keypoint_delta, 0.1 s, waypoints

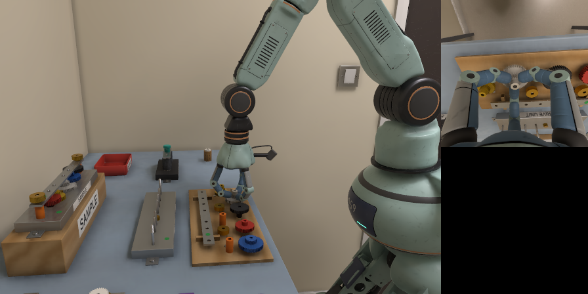R 40 361 772, 0 100 0, -45 0 -89, 14, tips 0 -14 132, 14 7 132, -13 7 132. Base. Camera 1236, 0 28 96, 100 -1 0

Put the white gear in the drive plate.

R491489496493500489505500512t500503498i492497495m508496495 B499499500
